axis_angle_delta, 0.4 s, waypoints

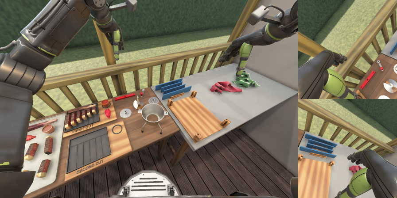R 481 -342 357, 0 0 -100, 100 0 0, 96, tips 15 -12 123, 21 106 124, 4 106 125, -13 107 122, -28 104 102. L 590 126 373, 0 0 -100, -100 0 0, 96, tips 15 12 123, 21 -106 124, 4 -106 125, -13 -107 122, -28 -104 102. Base. Camera 103 -3 560, 69 -1 -72, -2 -100 0

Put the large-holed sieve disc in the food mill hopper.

right position: 0.0 0.0 0.0; rotation: -0.61 -0.79 -0.01 0.1
left position: 0.0 0.0 0.0; rotation: -0.61 -0.79 0.02 0.1; gripper: 7.8; index: -0.5 0.0 0.0; middle: 0.1 5.4 -2.6; ring: 0.1 5.5 -1.6; little: 0.4 4.0 0.5
base: 0.0 0.0 0.0
